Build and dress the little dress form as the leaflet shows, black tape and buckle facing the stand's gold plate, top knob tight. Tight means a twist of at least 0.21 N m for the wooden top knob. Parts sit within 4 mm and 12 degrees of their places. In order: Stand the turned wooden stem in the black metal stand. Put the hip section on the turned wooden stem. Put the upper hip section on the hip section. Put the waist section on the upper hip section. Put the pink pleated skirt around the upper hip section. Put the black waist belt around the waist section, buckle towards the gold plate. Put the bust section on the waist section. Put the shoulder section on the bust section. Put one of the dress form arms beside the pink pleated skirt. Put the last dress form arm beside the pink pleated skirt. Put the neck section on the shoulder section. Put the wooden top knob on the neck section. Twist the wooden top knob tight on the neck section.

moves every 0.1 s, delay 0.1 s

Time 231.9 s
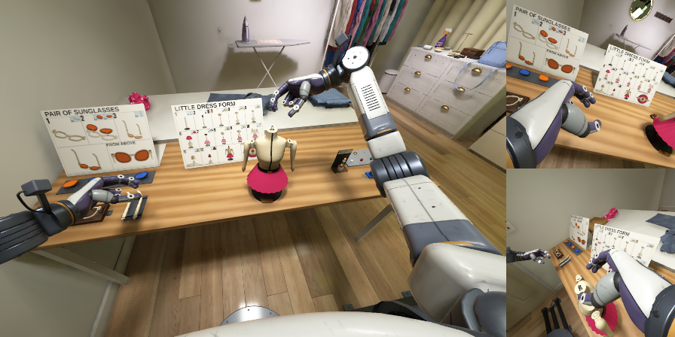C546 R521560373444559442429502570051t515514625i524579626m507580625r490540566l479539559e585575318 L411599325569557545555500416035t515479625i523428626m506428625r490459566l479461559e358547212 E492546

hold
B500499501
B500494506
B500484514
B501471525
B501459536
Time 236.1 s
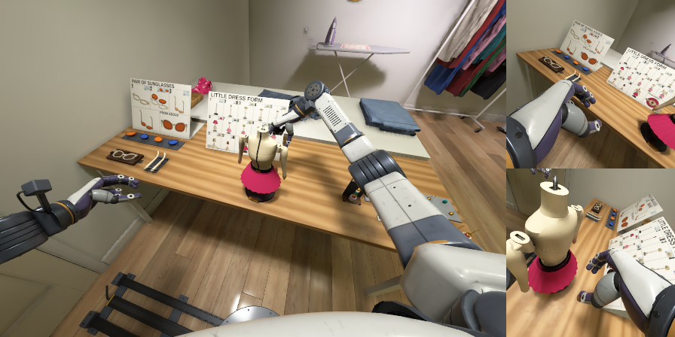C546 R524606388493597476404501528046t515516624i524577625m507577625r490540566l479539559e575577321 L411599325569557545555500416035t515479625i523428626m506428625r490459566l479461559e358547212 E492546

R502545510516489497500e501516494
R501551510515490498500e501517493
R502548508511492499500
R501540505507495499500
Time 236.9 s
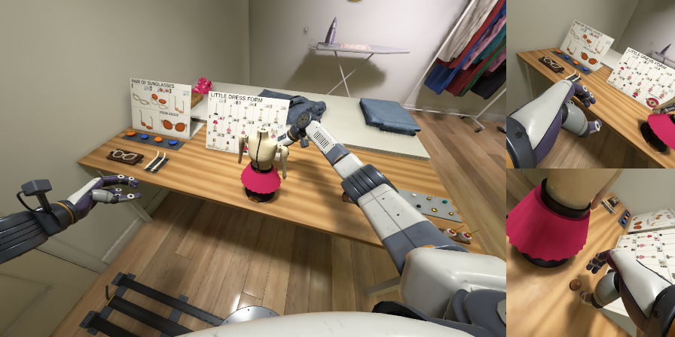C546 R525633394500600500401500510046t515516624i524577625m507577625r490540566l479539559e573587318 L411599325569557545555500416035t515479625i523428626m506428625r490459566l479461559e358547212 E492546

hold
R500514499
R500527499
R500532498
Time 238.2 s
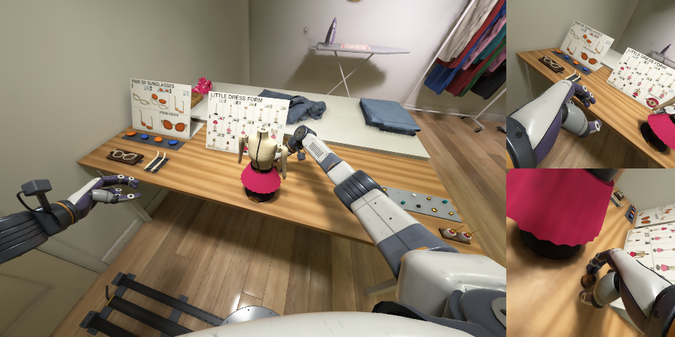C546 R525648393500600500401500510044t515517624i524576625m507576625r490540566l479539559e569591316 L411599325569557545555500416035t515479625i523428626m506428625r490459566l479461559e358547212 E492546

Rt500504500i500495500m500495500
Rt500504500i500495500m500495500
Rt500504500i500495500m500495500
Rt500504500i500495500m500495500
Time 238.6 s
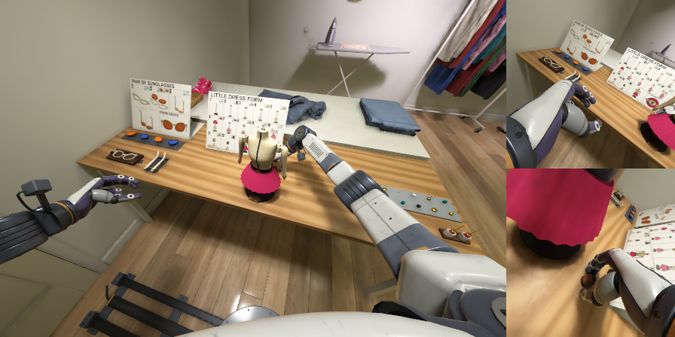C546 R525648393500600500401500510031t515523624i524569625m507569625r490540566l479539559e569591316 L411599325569557545555500416035t515479625i523428626m506428625r490459566l479461559e358547212 E492546

Rt500504500i500495500m500495500
Rt500501500i500495500m500499500
Rt500501500i500499500m500499500
Rt501514496i499495498m499494497r500500498l500500499
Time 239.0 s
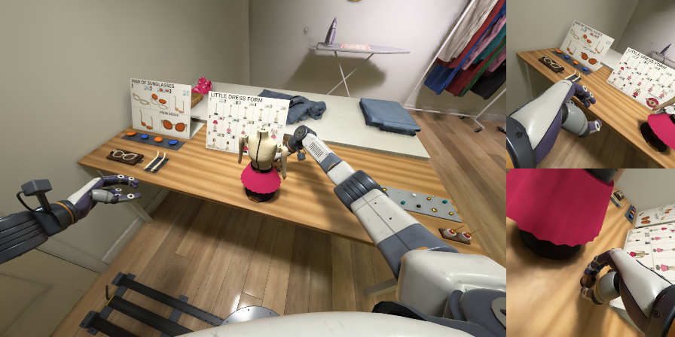C546 R525648393500600500401500510025t515525625i524564626m507565626r490540566l479539559e569591316 L411599325569557545555500416035t515479625i523428626m506428625r490459566l479461559e358547212 E492546

Rt502526492i498489496m499488495r500500497l501500497
hold
Ri498488496r500500497l501501497
Rm500489496r500500497
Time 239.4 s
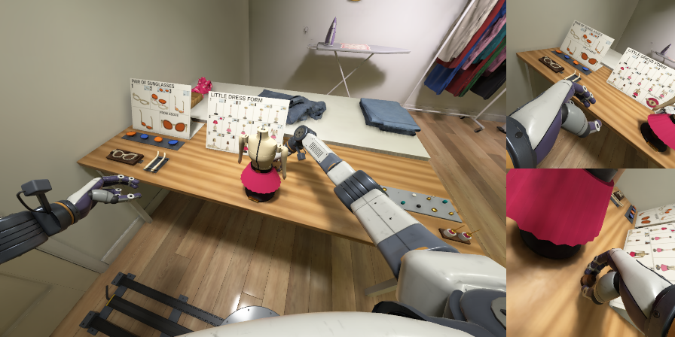C546 R525648393500600500401500510021t515528624i524564625m506564625r491540563l479539557e569591316 L411599325569557545555500416035t515479625i523428626m506428625r490459566l479461559e358547212 E492546

Rl500500498
Rr499500497l500500498
hold
Rr500501497l500501498
hold
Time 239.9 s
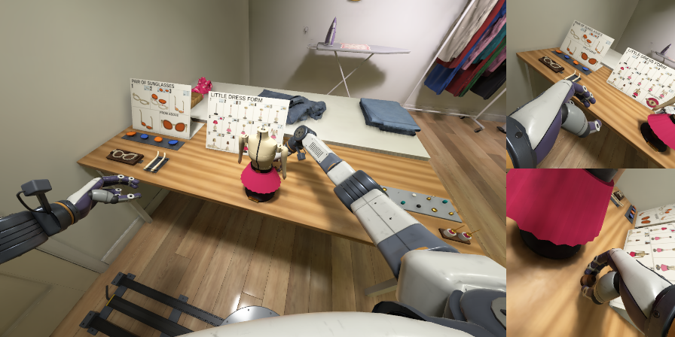C546 R525648393500600500401500510021t515528624i524564625m506564625r490540559l479540553e569591316 L411599325569557545555500416035t515479625i523428626m506428625r490459566l479461559e358547212 E492546

R500498500 L500498500
R500494500r500501498l500501499e499492501 L500494500e500494500
R500489500e499486501 L500489500e500488500
R500484500e498482501 L500484500e500483501
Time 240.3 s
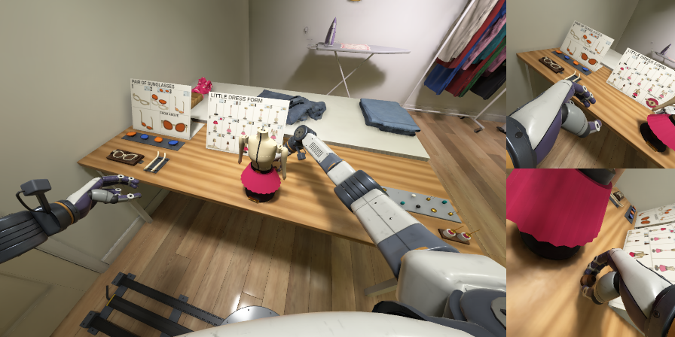C546 R525649393500600500401500510021t515528624i524564625m506564625r490542557l478541552e569592316 L411599325569557545555500416035t515479624i523428626m506428625r490459566l479461559e358548211 E492546

R500481500r499501499l500501499e499480501 L500481500e500481500
R500476500e500476501 L500476500e500477500
R500473500e501475501 L500473500e500474499
R500469500e502474501 L500470500e501472499
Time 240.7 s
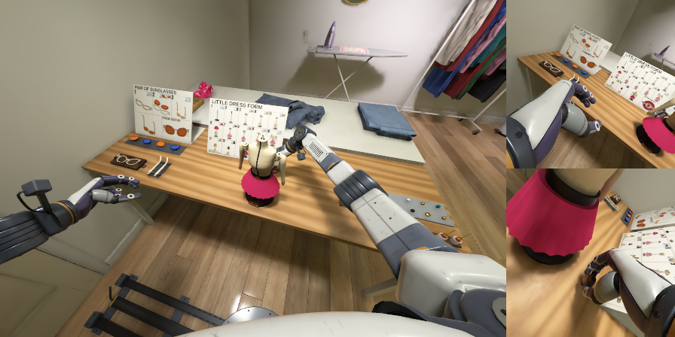C546 R525648393500600500401500510021t515528624i524564625m506564625r490542556l478542551e569592317 L411599325569557545555500416035t515479625i523428626m506428625r490459566l479461559e358548212 E492546

R500471500e501475501 L500471500e500473499
R500473500e501475501 L500473500e500474499
R500477499e500476500 L500477500e500476500
R500477500e499476501 L500477500e500476500
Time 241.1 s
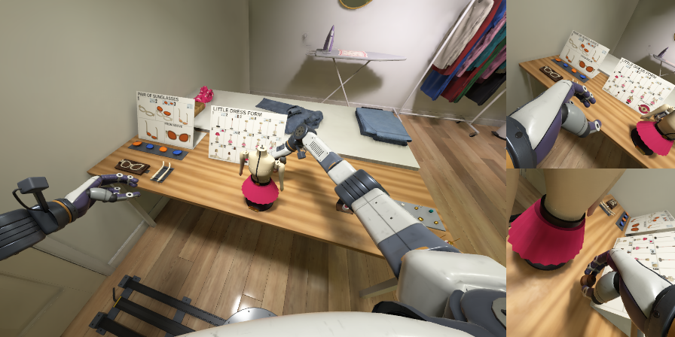C546 R525647393500600500401500510021t515528624i524564625m506564625r490543556l478542551e569592317 L411597325569557545555500416035t515479625i523428626m506428625r490459566l479461559e358547211 E492546

R501477500e499476501 L500477500e500476500
R500475500e500475501 L500474500e500475500
R500474500e500475501 L500475500e500475500
R500474500e500475501 L500475500e500475500
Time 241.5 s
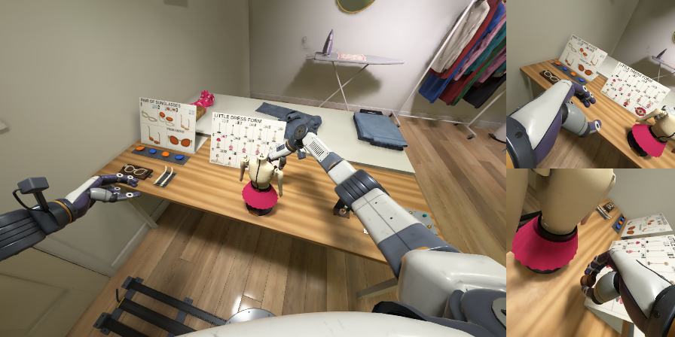C546 R525647393500600500401500510021t515528624i524564625m506564625r490543556l478542551e569592317 L411597325569557545555500416035t515479625i523428626m506428625r490459566l479461559e358547211 E492546

R500476500e500476500 L500476500e500476500
R500478500e499477500 L500477500e500477500
R500477500e499476500 L500477500e500477500
R500476499e500476500 L500476500e500476500
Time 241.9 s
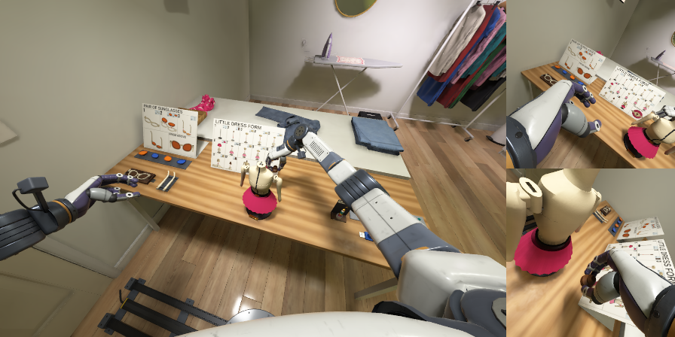C546 R525647393500600500401500510021t515528624i524564625m506564625r490543556l478542551e569592317 L411598325569557545555500416035t515479625i523428626m506428625r490459566l479461559e358547211 E492546

R500476500e500475501 L500475500e500476500
R500475500e500475501 L500475500e500475500
R500476500e499475501 L500476500e500476501
R500475500e500476500 L500476500e500475500
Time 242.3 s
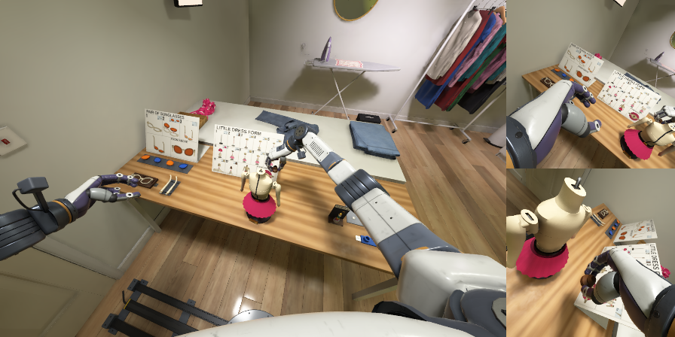C546 R525647393500600500401500510021t515528624i524564625m506564625r490543556l478542551e569592317 L411597325569557545555500416035t515479625i523428626m506428625r490459566l479461559e358547211 E492546

R500477500e499476500 L500477500e500476500
R500475500e500476501 L500476500e500476500
R500476500e500476501 L500476500e500477500
R500477500e500476501 L500476500e500476500
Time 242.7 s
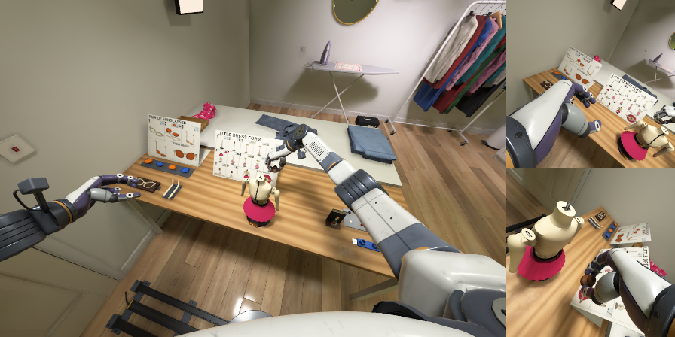C546 R525647393500600500401500510021t515528624i524564625m506564625r490543556l478542551e569592317 L411598325569557545555500416035t515479625i523428626m506428625r490459566l479461559e358547211 E492546

R500480500e498477501 L500480500e500478501
R500484500e497478500 L500484500e499480502
R500489500e498484500 L500489501e500486501
R500493500 L500493501e500493501
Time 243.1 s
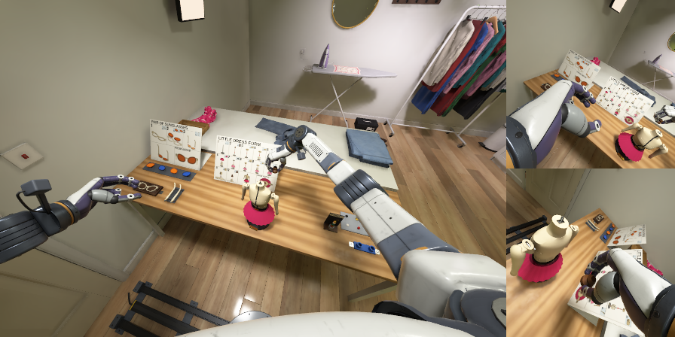C546 R525649393500600500401500510021t515528624i524564625m506564625r490543556l478542551e569592317 L411599325569557545555500416035t515479625i523428626m506428625r490459566l479461559e358548212 E492546

L500497500
hold
R500499500
hold
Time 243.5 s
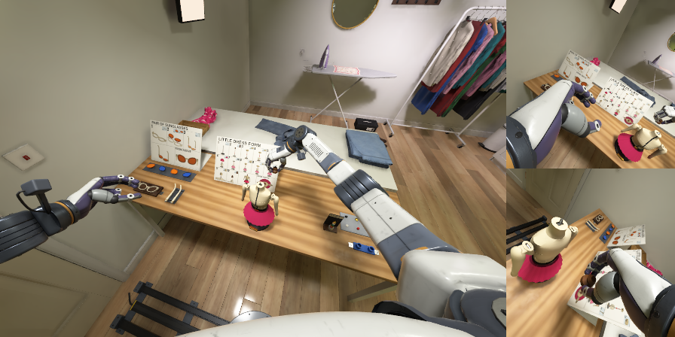C546 R525648393500600500401500510021t515528624i524564625m506564625r490543556l478542551e569591317 L411599325569557545555500416035t515479625i523428626m506428625r490459566l479461559e358547212 E492546

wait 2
Lt499502500i500497500m500502499
Lt499511502i498486502m499515490
L500500500t500523501i496475501m499527471
Lt500528498i493473497m500523459
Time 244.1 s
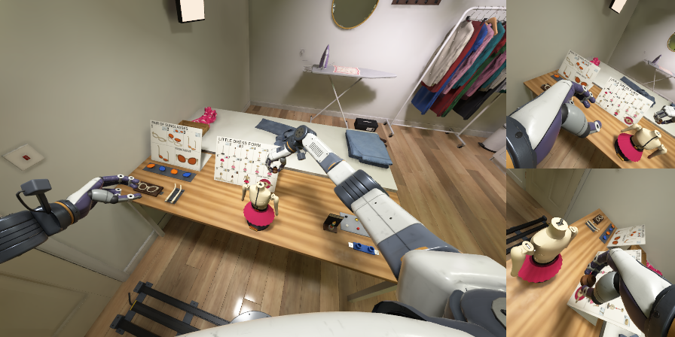C546 R525648393500600500401500510021t515528624i524564625m506564625r490543556l478542551e569591317 L411599325569557545555500416039t515482625i523423627m506434622r490459566l479461559e358547212 E492546

Lt501522497i494482496m501511464
Lt500512497m501500481
Lm501500492
hold
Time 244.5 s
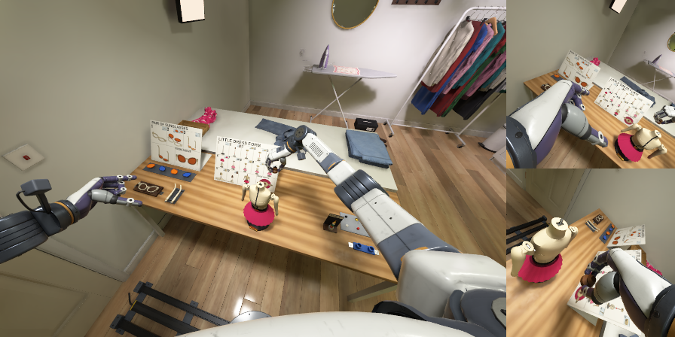C546 R525648393500600500401500510021t515528624i524564625m506564625r490543556l478542551e569591317 L411599325569557545555500416070t515511623i516396624m506456577r490459566l479461559e358547212 E492546

Lt500501500m500501498
hold
hold
R495490493500492500500 L517508508501502499500t500493502i499503501
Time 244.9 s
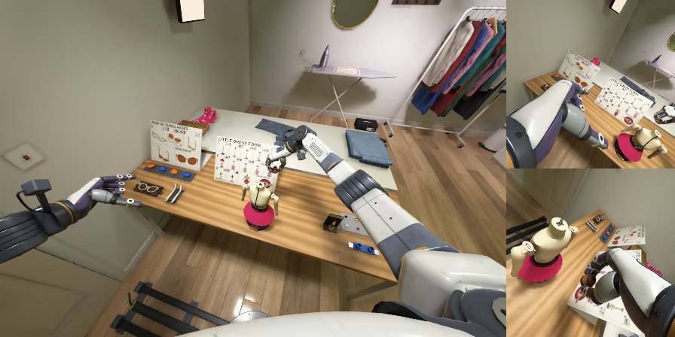C546 R525648393500600500401500510021t515528624i524564625m506564625r490543556l478542551e569591317 L411599325569557545555500416072t515513623i516395624m506457574r490459566l479461559e358547212 E492546

R490480486500485500500 L534517517501504498500t500488501i499512501
R487478483500481500500t501524492i498487496r500501500 L544523522502505497500
R488483482499481500500t501528490i498485495m499487495 L544525523502505496500t500489500i500512500
R487485481499480500500t502531488i498484494m499486494 L544525522502506496500t500488500i501512500
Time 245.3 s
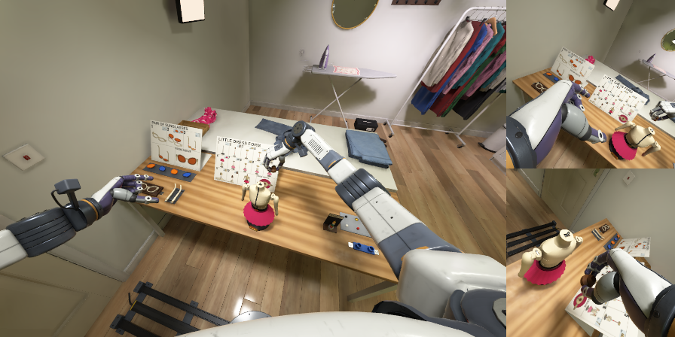C546 R522642389500600501400500494021t515528624i524564625m506564625r490543556l478542551e569590317 L422604330572555543551500414055t515502624i515406625m506457574r490459566l479461559e357557222 E492546

R487484480499480500500t503532487i498483494m499485493 L544525522502506496500t500487500i500512500
R487485480500481500500t504532487i497484494 L543525521503506496500t500493500i500506500
R486486480500481500500m500484493 L545526521503507495500i500503500e517541536
R487488481499481500500t504528490i497487496m500485494 L544525521502507495500t500494500i501507500e520537534
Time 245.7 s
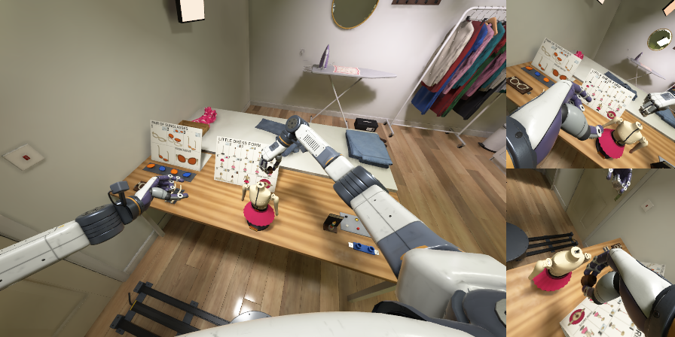C546 R516636381500600500406500467019t514529624i525562625m505565625r490543556l478542551e568589318 L440614339579549538543500410036t515488624i515419625m506457574r490459566l479461559e361575237 E492546

R487488482499480500500t504524491i498488496m501486494 L544524522502508495500t501483498i502518498m500500497r500500497l500500498
R487490482499480500500t503521493i498490496m501488495 L543525522502507494500t500496500i500504500m500500499r500501500l500501500
R486491481500481500500 L543526522502507495500t500505500i499492500m500500501
R487495481500482500500 L544525521501506496500l500500501
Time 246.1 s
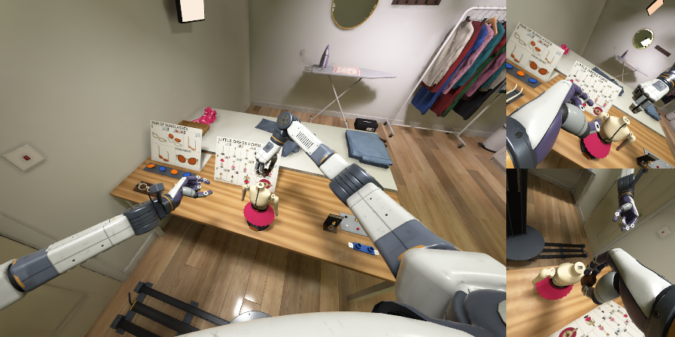C546 R511632373500600500418500442020t515528624i525562625m506565625r490543556l478542551e565587319 L458625348586542530533500406019t516477624i516431625m506457572r490460565l479461558e370591250 E492546

R489499483500483500500 L544524521501505496500
R491508487499486500500 L545525521501504496500
R494514491499490500500 L543525520501504497500
R497512495 L539521517
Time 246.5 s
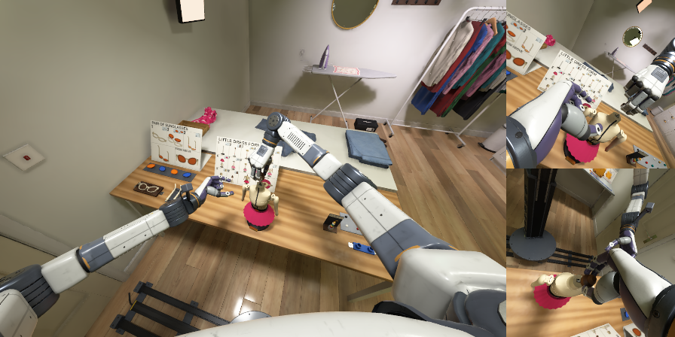C546 R506631367500600500434500425020t515528624i525563625m506565625r490543556l478542551e561588319 L476635356590536524525500403033t515486624i515420625m506457574r490460566l479461559e384604262 E492546

L532516513500501500500
L520509506500500500500
hold
hold
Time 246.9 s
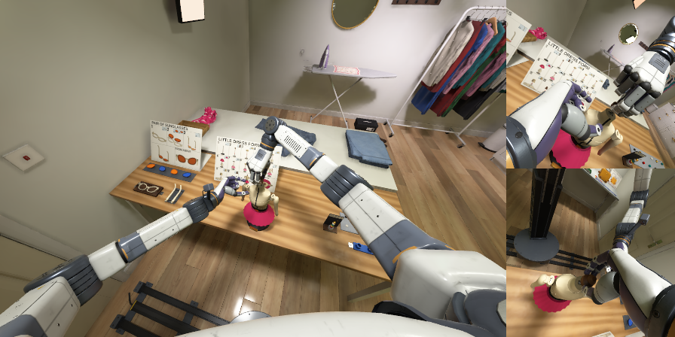C546 R505635365500600500437500422020t515528624i525563625m506565625r490543556l478542551e559589319 L489642361592534521523500403033t515486624i515420625m506457574r490460566l479461559e396611268 E492546

L499499500
hold
hold
hold
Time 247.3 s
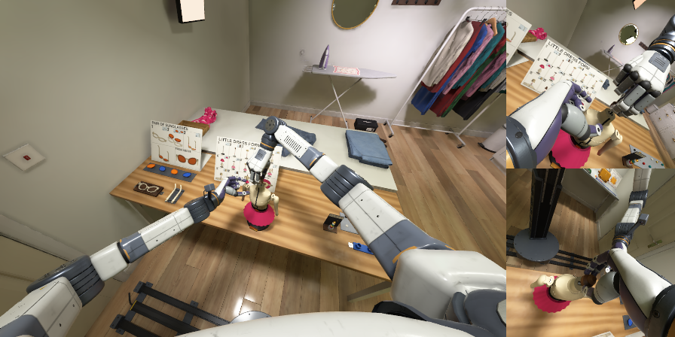C546 R506634365500600500437500422020t515528624i525563625m506565625r490543556l478542551e560589319 L490642362591534522523500403033t515486624i515420625m506457574r490460566l479461559e397611268 E492546

hold
R500500500
hold
Rt503522493i497489497
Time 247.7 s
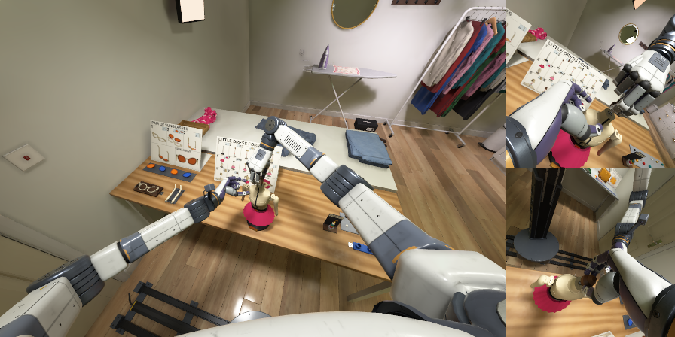C546 R505634365500600500437500422020t515528624i525563625m506565625r490543556l478542551e559589319 L490642362591534522523500403033t515486624i515420625m506457574r490460566l479461559e397611268 E492546

R500501500500499500500 L510504502
R501503500 L527510506e523510510
R502506500 L538514508
R502508500 L536512508
